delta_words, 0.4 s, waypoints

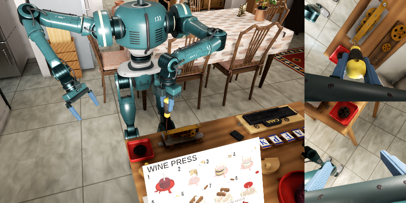R -312 638 759, 45 86 -24, -48 1 -88, 110. L 58 575 706, 1 100 -1, 66 -1 -75, 33. Base. Camera 816, -1 61 79, 100 1 0

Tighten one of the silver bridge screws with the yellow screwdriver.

R down 1 tipaway 0 L down 3 away 1 cw 53 close 33 B500500500
